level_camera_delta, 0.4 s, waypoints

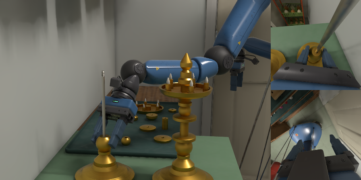R 495 388 1792, 0 100 0, 49 0 87, 94. L -81 348 929, -34 71 -62, -88 0 48, 44. Base. Camera 1230, 0 22 98, 100 0 0

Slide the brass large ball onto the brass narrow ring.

R500500500 L500499501500500500516 B500500500
